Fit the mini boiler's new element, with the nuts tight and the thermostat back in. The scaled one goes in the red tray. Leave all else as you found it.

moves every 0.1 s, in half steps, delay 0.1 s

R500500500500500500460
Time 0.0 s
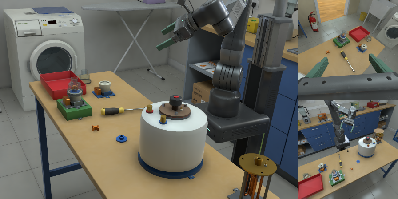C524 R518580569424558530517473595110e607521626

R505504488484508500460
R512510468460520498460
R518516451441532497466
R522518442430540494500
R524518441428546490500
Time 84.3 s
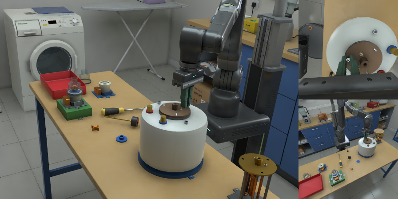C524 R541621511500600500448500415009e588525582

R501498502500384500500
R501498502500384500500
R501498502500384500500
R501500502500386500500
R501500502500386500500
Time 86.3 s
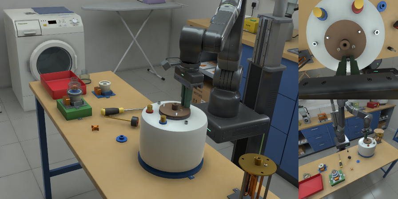C524 R541621511500600500438500578009e588525582

R499500503500432500507
hold
hold
R499500503500500500500
hold
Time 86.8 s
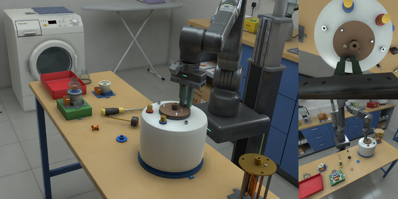C524 R541621512500600500417500556016e588525582

hold
hold
R501498502498548501500
R501498502498598501500
R501498502500614500500
R500500500500614500500
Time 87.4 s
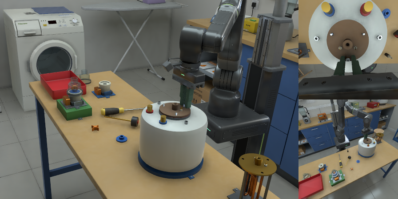C524 R541621512500600500461500592016e588524582

R500500500500616500500
R501498502500616500500
R501498502500616500500
R499498503500616500500
R499498503500616500500
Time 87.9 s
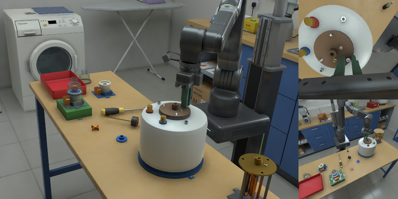C524 R541621511500600500564500577016e588525582

R501500502500616500500
R501500502500616500500
R501498502500616500500
R499498503500616500500
R499498503500616500500
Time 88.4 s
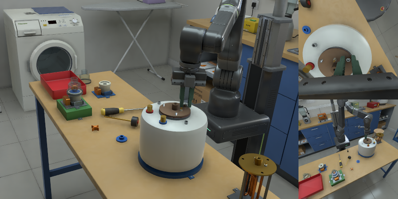C524 R541621511500600500598500479016e588525582

R501500502498616501500
R501500502498616501500
R502498503499614498500
R499498503499614498500
R499498503500616500500
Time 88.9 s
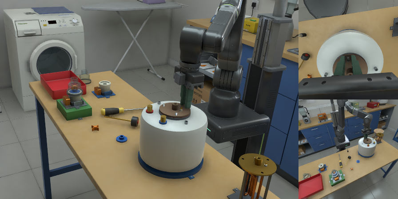C524 R541621511500600500527500404016e588525582

R501498502500616500500
R501498502500616500500
R501498502500616500500
R501500502500616500500
R501500502498608501484
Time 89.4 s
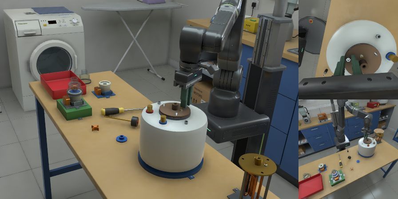C524 R541621511500600500427500432016e588525582

R499500503498568501500
R499498503500524500500
hold
hold
hold
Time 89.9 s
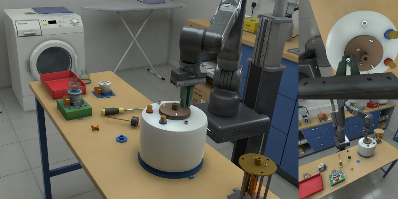C524 R541621511500600500410500457009e588525582

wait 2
R501498502500452500500
R501498502500402500500
R501498502500386500500
R501498502500386500500
R501498502500384500500
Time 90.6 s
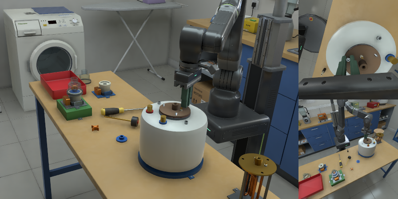C524 R541621511500600500467500406009e588525582

R501498502500384500500
R501500502500384500500
R501500502500384500500
R501500502500384500500
R502500503500384500500
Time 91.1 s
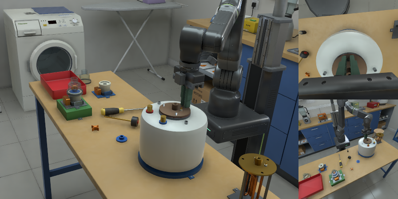C524 R541621511500600500569500427009e588525582

R502500503500384500500
R502500503500384500500
R500500504500384500500
R500500504500384500500
R499500503500386500500
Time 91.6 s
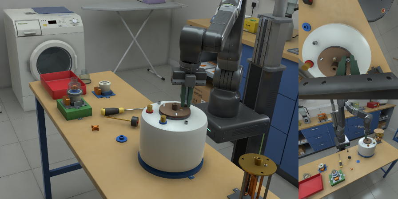C524 R541621511500600500596500528009e588524582

R499500503500386500500
R499500503500384500500
R499500503500384500500
R499500503500384500500
R499500503500384500500
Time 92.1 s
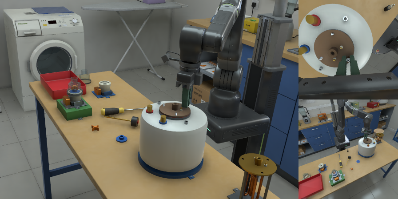C524 R541621511500600500520500598009e588525582

R499500503500384500500
R499500503500384500500
R499500503498384501500
R499500503498392501510
R499500503500432500507
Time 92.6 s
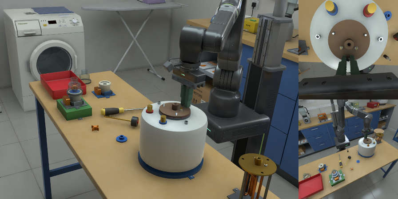C524 R541621511500600500424500565009e588524582

hold
hold
hold
hold
hold
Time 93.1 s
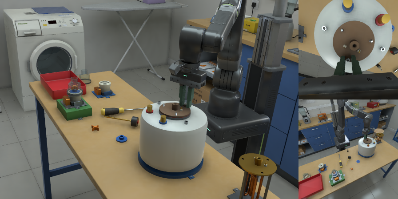C524 R541621512500600500418500557016e588525582

hold
R501498502500548500500
R501498502500596500500
R501500502500614500500
R501500502500616500500
R501498502500616500500
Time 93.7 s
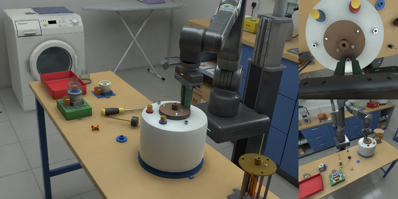C524 R541621511500600500482500598016e588525582

R499498503500616500500
R499498503500616500500
R501500502500616500500
R501500502500616500500
R501498502500616500500
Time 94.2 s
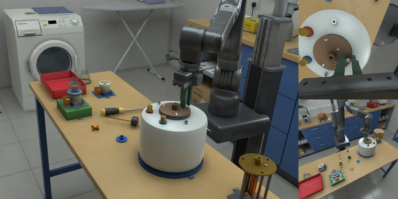C524 R541621511500600500579500561016e588524582

R499498503500614500500
R499498503500614500500
R501498502500616500500
R501498502500616500500
R501500502500616500500
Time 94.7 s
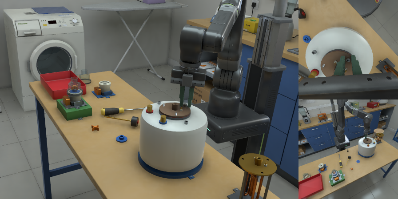C524 R541621511500600500591500459016e588524582

R501500502500616500500
R501498502500616500500
R499498503500616500500
R499498503499616498500
R500500500498616501500
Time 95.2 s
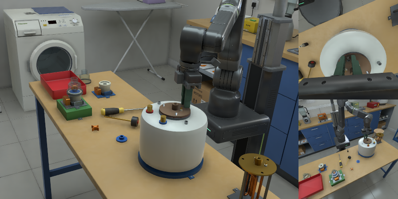C524 R541621512500600500505500400016e588524582

R500498500498616501500
R501498502500616500500
R499498503500616500500
R499500503500608500484
R501500502500566500500
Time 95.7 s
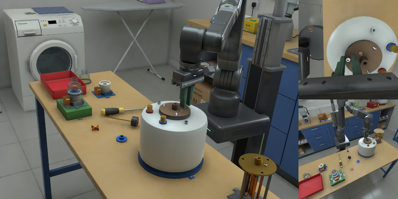C524 R541621511500600500415500448016e588525582

R501498502500524500500
R501498502
hold
hold
R501498502498450501500
R501498502497402499500
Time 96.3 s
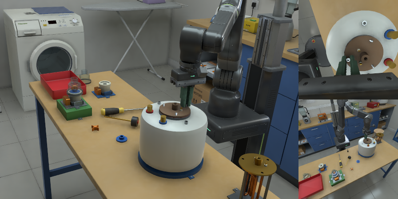C524 R541621511500600501412500453009e588524582

R501498502500386500500
R501498502500386500500
R501498502500384500500
R501498502500384500500
R501498502500384500500
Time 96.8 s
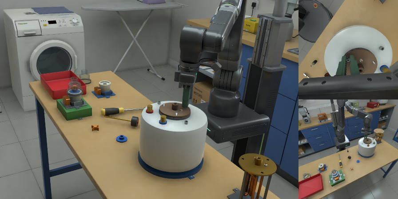C524 R541621511500600500499500400009e588524582

R501498502500384500500
R501498502500384500500
R501498502500384500500
R501500502500384500500
R501500502500384500500
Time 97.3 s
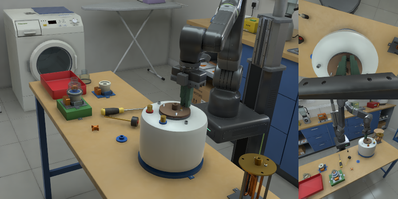C524 R541621511500600500588500453009e588524582

R499500503501384502500
R499500503501386502500
R499500503500386500500
R499500503500384500500
R499500503500384500500
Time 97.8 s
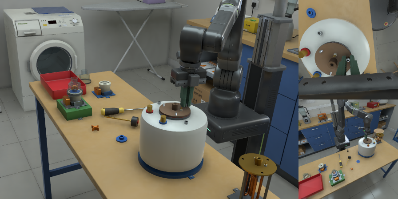C524 R541621511500600500583500556009e588524582

R499500503500384500500
R499500503500384500500
R499500503500384500500
R499500503500384500500
R499500503498384501500
